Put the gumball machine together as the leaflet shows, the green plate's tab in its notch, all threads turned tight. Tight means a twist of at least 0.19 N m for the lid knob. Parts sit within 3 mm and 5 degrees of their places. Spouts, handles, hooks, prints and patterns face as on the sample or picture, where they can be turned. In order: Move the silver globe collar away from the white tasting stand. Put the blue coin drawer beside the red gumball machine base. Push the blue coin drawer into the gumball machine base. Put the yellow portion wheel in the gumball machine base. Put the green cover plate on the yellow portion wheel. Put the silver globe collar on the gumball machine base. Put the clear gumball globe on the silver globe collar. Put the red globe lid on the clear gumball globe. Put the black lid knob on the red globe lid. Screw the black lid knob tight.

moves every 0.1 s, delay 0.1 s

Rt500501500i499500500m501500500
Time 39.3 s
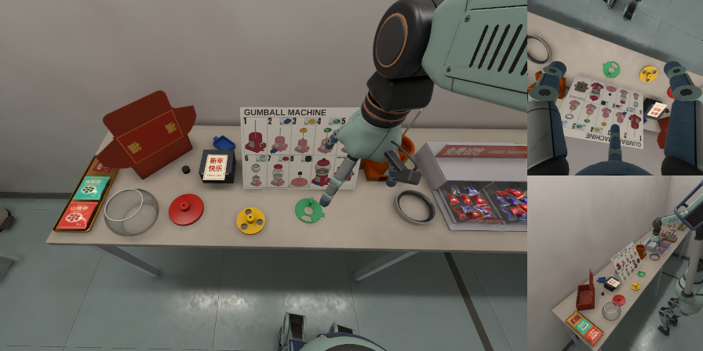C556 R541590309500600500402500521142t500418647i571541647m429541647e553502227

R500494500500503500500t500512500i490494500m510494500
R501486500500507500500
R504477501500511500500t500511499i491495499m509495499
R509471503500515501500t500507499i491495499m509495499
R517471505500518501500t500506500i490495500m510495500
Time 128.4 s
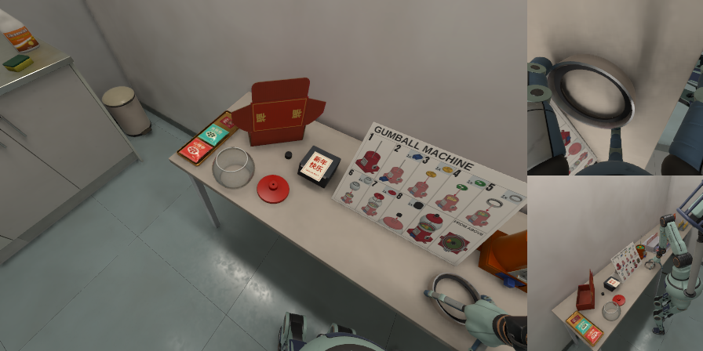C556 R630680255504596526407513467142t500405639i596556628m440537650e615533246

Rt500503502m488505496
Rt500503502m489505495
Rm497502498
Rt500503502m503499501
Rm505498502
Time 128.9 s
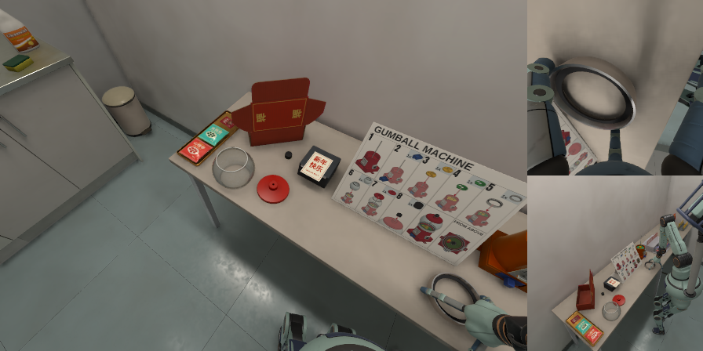C556 R630680255504596526407513467142t500407641i596556628m427542646e615533246

Rt500503502
Rt500503502
Rt500488492i499499502m500499499
Rt500499499
Ri498499502m498499498
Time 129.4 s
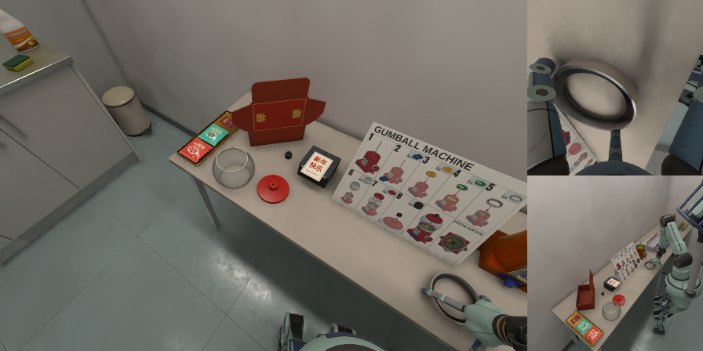C556 R630680255504597526407513467142t500404639i597556628m432540648e615533246

Rm502498499
hold
Rm502499500
Rm502500500
Rm502499501
Rm503499501
Rm503498502
hold
Rm502497502
hold
Rt500495497m501498500
Rt500508505m500499500
Rt500506503m499500499
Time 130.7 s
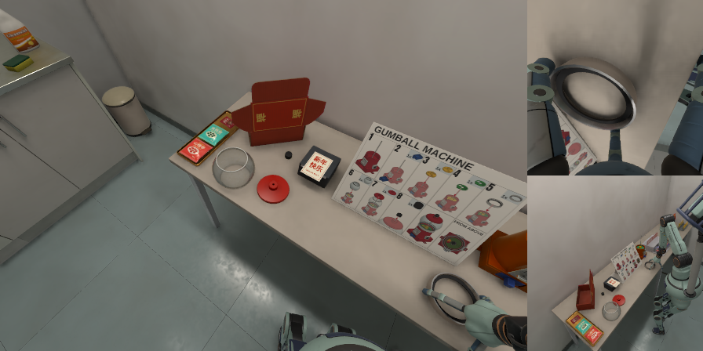C556 R630680255504597526407513467142t500407641i595555630m434538648e615533246

Rt500507504m498500498
Rt500502501m499500498
Rm500498499
Rm501497500
Rt500502501m503496502
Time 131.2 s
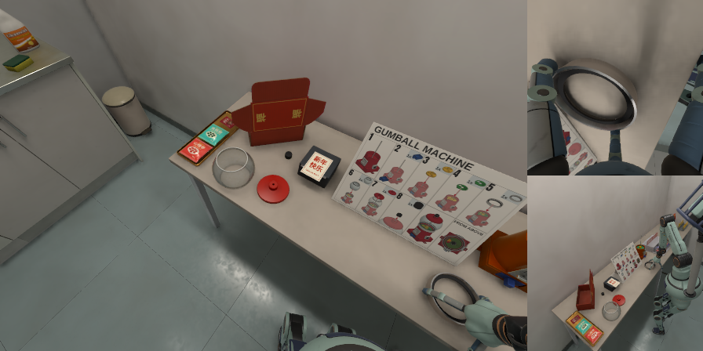C556 R630680255505597526407513467142t500409643i595555630m433539645e615533246

Rm504496503
Rm505496504
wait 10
Rt500501501m498501499
Rt500496497m491505495
Rt500489491i501500499m480511489
Rt500484486m475514484
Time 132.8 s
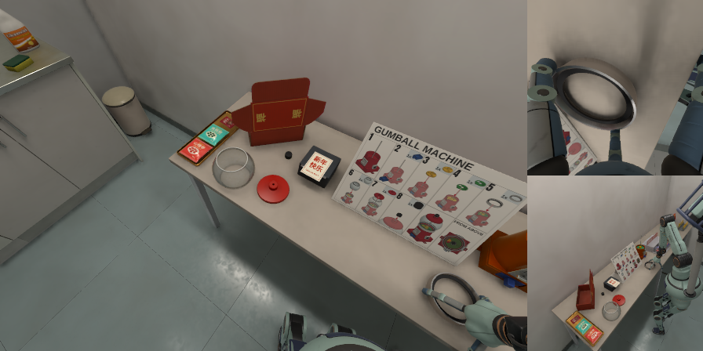C556 R630680255504596526407513467142t500408642i595555630m432540646e615533246

Rt500486488m479512485
Rt500492492
hold
hold
hold
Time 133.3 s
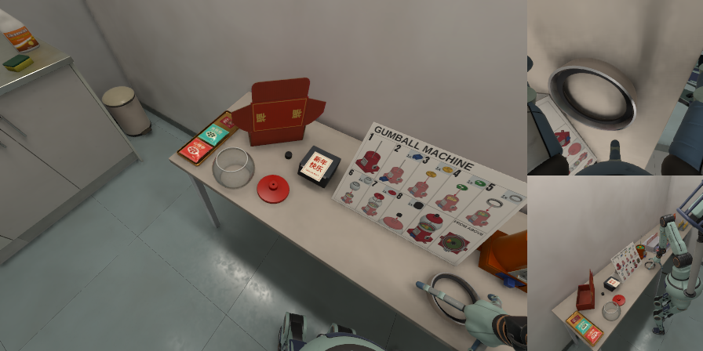C556 R630680255504597526407513467142t500392627i595555629m406554630e615533246

R501491499499500500500
R502483498498500500500
R502487499498500500500
R501495499
R500500500
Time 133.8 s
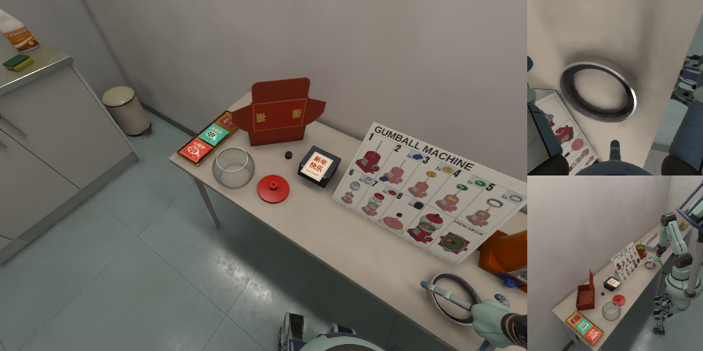C556 R631675254504597524407512466142t500392627i596555629m406554630e611529245

hold
hold
hold
R500498500
R501489499499500501500
R502481498498499501500
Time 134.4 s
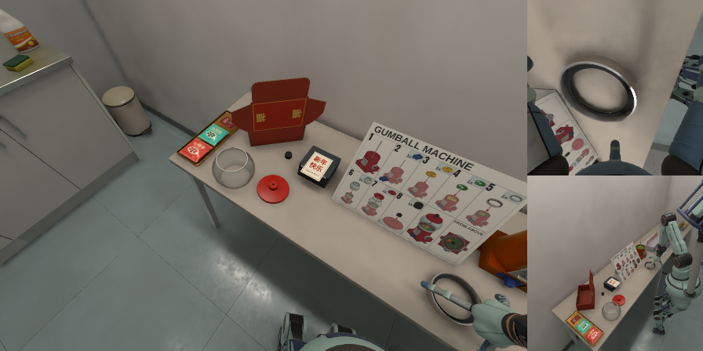C556 R631674254504597523407512466142t500392627i596555629m406554630e610529245

R501485498498492498500
R500495499498483496500
R501500500498472494500
R501500501498462491500
R500500500498454490500
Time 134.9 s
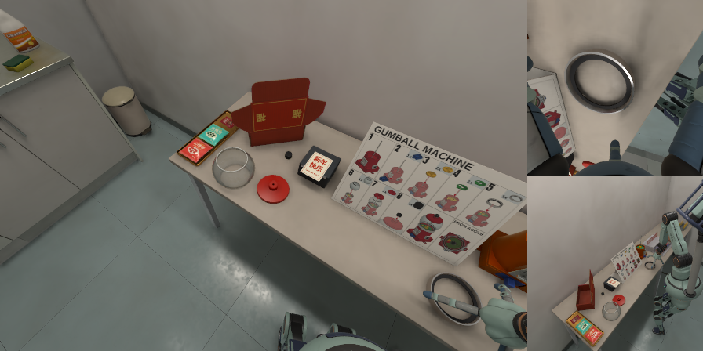C556 R631669254504598521424516438142t500392627i596555629m406554630e606524244

R499500500498449489500
R500500500498447488500
R500500500498446488500
R500500500498446488500
R500500500498446488500
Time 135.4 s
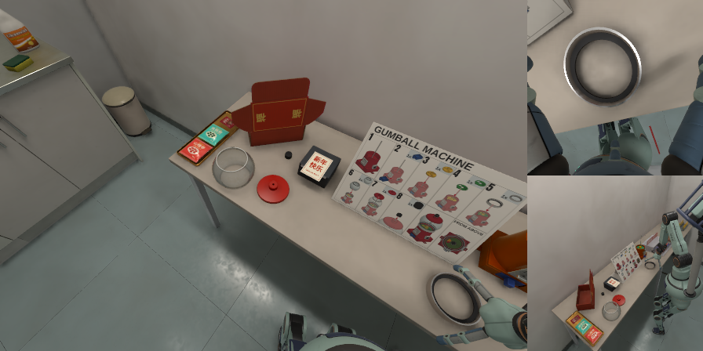C556 R631669254504598521513520403142t500392627i596555629m406554630e606524244

R500500500498446488500
R500500500498446488500
R500500500498446488500
R500501500497447488500
R500501500497447488500
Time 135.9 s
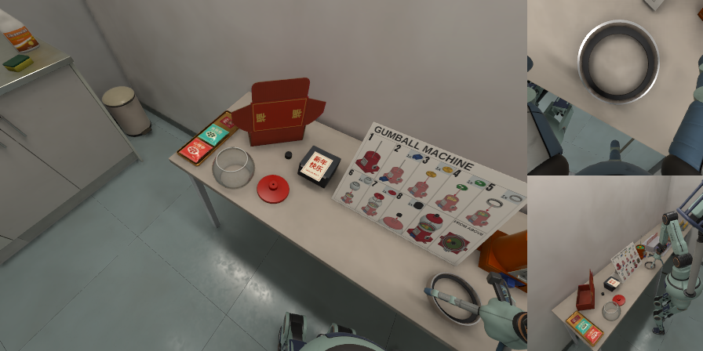C556 R631669254504598522592505462142t500392627i596555629m406554630e606524244

R500500500498446489500
R500500500498446489500
R500500500498446488500
R500500500498446488500
R500500500498448488500
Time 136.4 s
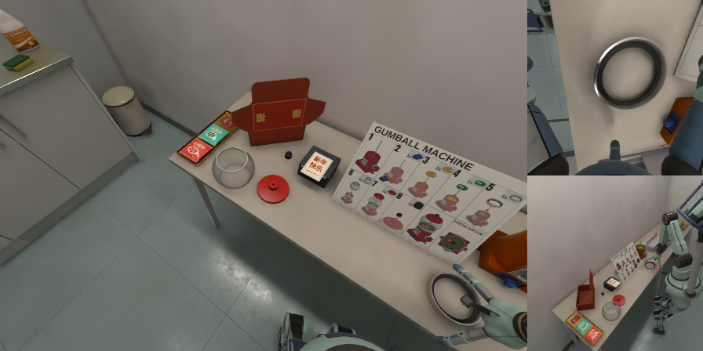C556 R631669254503598521579484559142t500392627i596555629m406554630e606524244

R500500500498455490500
R500500500498464492500
R500500500499474494500
R499502500499483496500
R500509500500492498500
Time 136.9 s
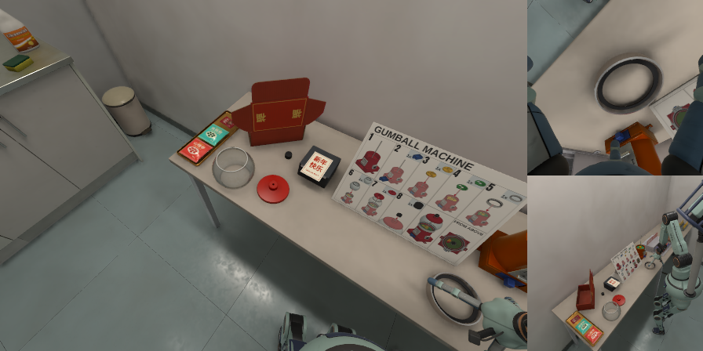C556 R631669254504598521520478595142t500392627i596555629m406554630e606524244

R500516500
R500520500
R500519500
R500513500
R500508500
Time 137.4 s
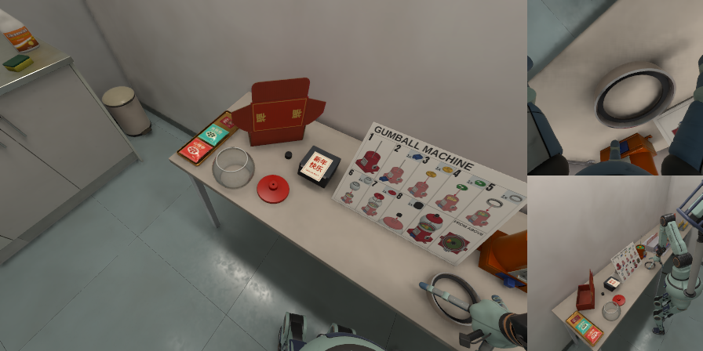C556 R631678254503598522516478596142t500392627i596555629m406554630e612531246

hold
hold
hold
Ri489494510m511494510
Ri483490514m516491513
Ri481489514m519489514
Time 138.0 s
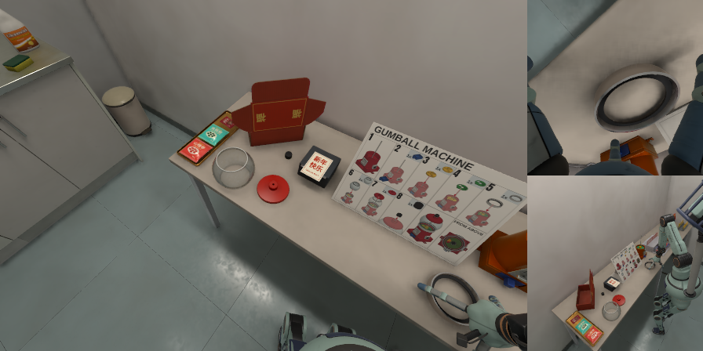C556 R631679254504598522516478596142t500392627i592552633m410552634e614533246

Ri485492509m515491509
Ri489494505m511494505
Ri491495503m508495502
Ri492495502m509495502
Ri490495503m511495503
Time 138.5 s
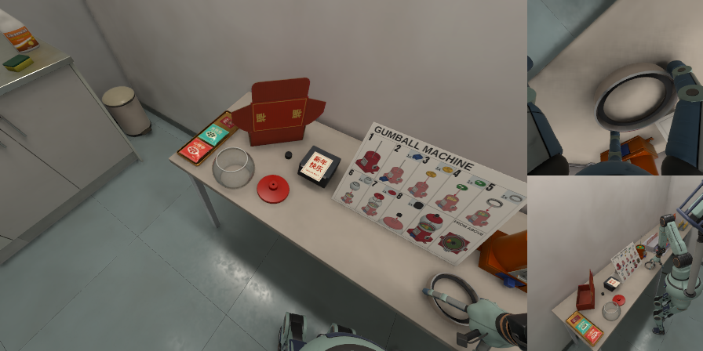C556 R631679254504598522516478596142t500392627i573541645m427541645e614533246

Ri486495504m515494504
Ri482494504m520494504
Ri481495505m521494505
hold
Rm520496505
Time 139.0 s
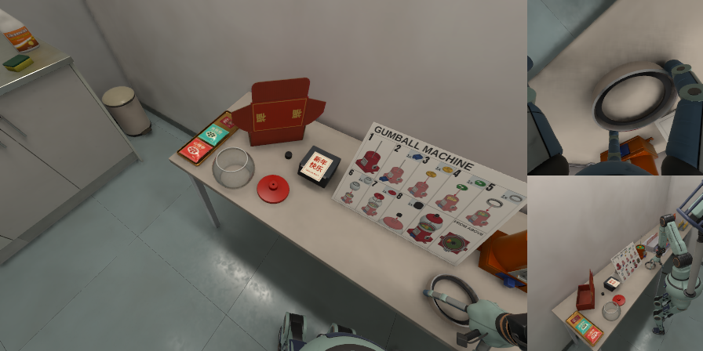C556 R631679254504598522516478596142t500392627i572538645m430538645e614533246

R500498500
R500495500
R500492500
R500489500
R500488500
R500490500
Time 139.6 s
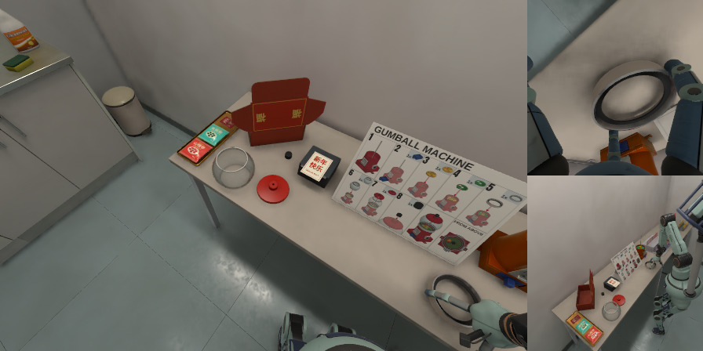C556 R631676254504598521516478596142t500392627i572538645m430537645e612530245

hold
R500498500
hold
hold
hold
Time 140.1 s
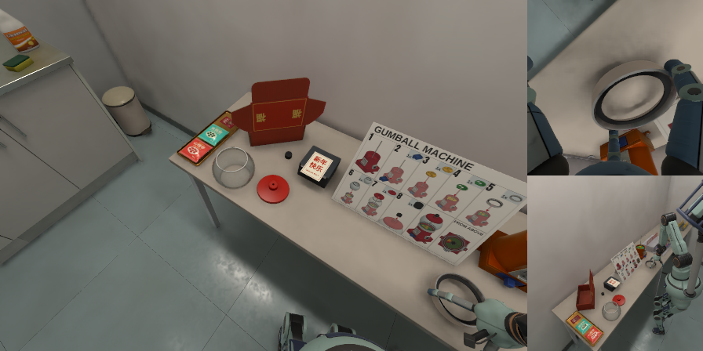C556 R631674254504598521516478596142t500392627i572538645m430537645e609528245

R500486500
R501471500
R502458501
R505450502
R510446504
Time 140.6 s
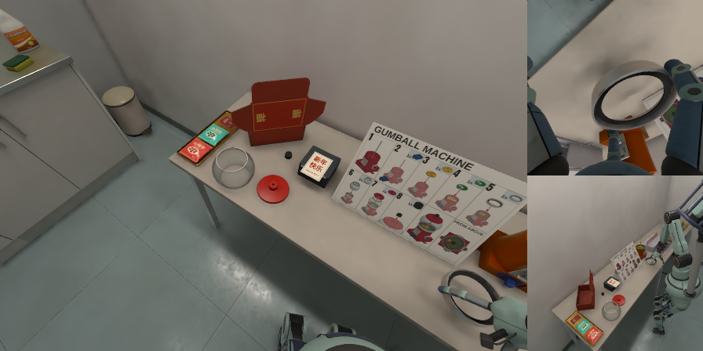C556 R632660254504598522516478596142t500392627i572538645m430537645e600520242

R515447505
R519447506500499500500
R522449508
R525452510
R528453511
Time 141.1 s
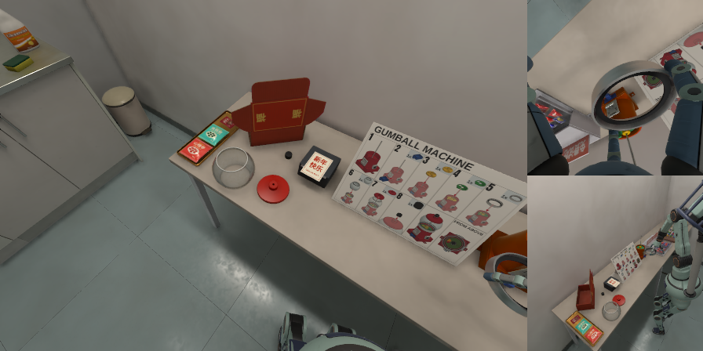C556 R642631258504598522515478596142t500392627i572538645m430537645e580508237

R531455512
R534457513
R537461514501499500500
R539465515501498500500
R542471517501497499500
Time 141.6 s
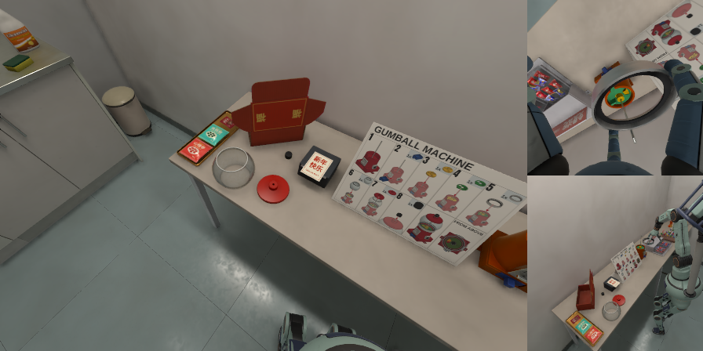C556 R660608265503598522514478596142t500392627i572538645m430537645e580509237

R545477519502497499500
R544491519502497499500
R539506518502498499500
R530525517502499498500
R520539515
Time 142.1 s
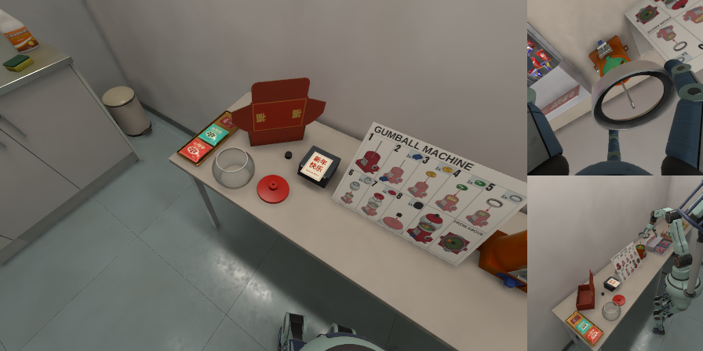C556 R682604275503597524509476597142t500392627i572538645m430537645e598518240

R513548513501499499500
R509553511
R505554508
R503550505
R501539502501500499500
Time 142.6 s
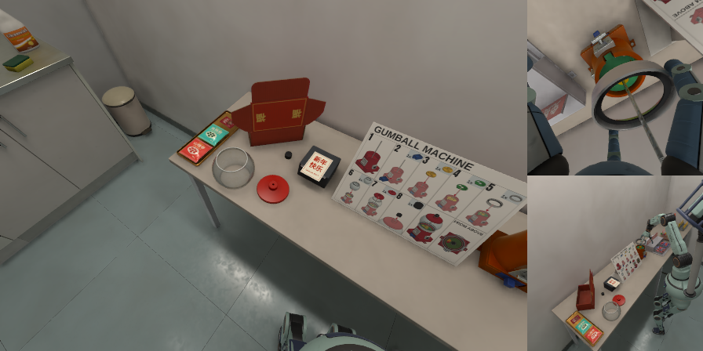C556 R688631281503597524508476597142t500392627i572538645m430537645e611529246

R500525501
R500512500
R500504499
hold
hold
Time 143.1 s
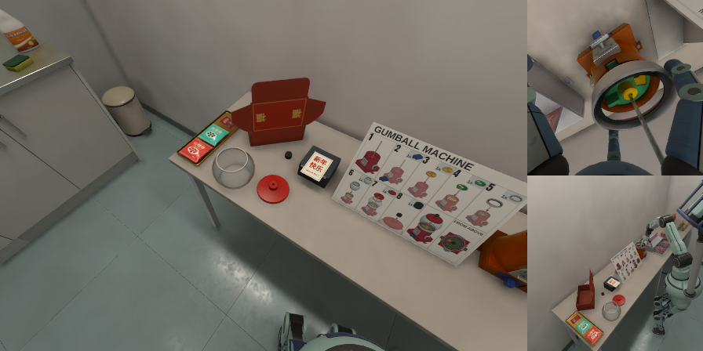C556 R689641281503597525508475596142t500392627i572538645m430537645e615535247

hold
R499501500
R499503500
R500505499
R500505499
R500505499
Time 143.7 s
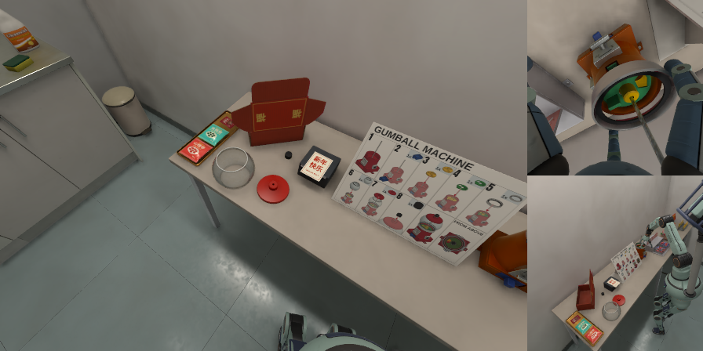C556 R689643281504597525508475596142t500392627i572538645m430537646e616535247

R499504499
R499505499501500500500
R500505500
R500505500
R500505500
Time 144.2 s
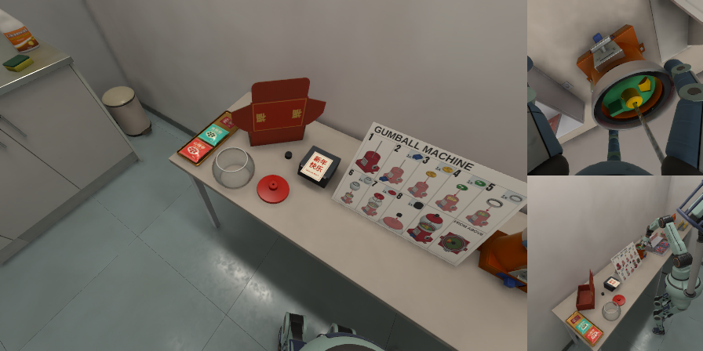C556 R688646280504597525508474596142t500392627i572538645m430537645e617536248

R500505500
R500505500
R500499500
hold
hold
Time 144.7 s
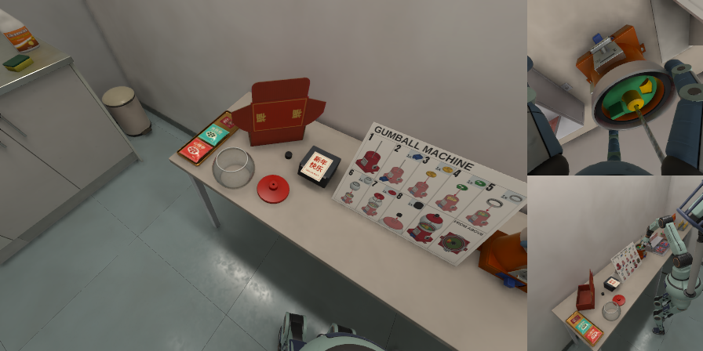C556 R688647280503597526508474596142t500392627i573538644m430537645e617537248

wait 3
R500500500t500500499i490498503m510498503
Rt500500499i499500500m501500500
Rt500498498i502501500m498501500
Ri503502500m497502500
Rt500497498i510508495m490508495
Ri524518480m474519480
Rt500498499i520515484m478516483
Ri513509489
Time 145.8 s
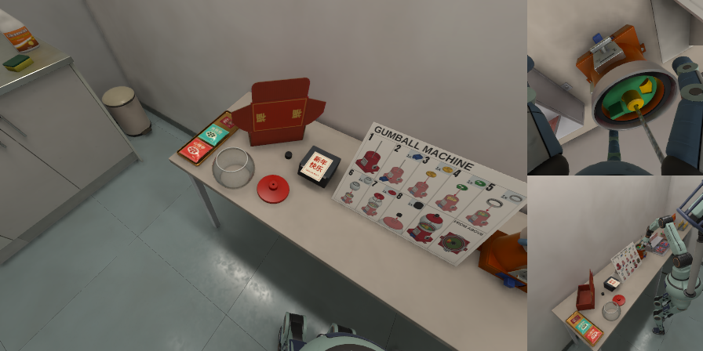C556 R688647281504597526508474596142t500393628i584546639m419544640e617537248

Ri503503497m496503496
R500494498t500512510i488494508m511494508
R499482495i487493509
R498471494t500511509m511494508
R498463495t500505504i497498502m503499501
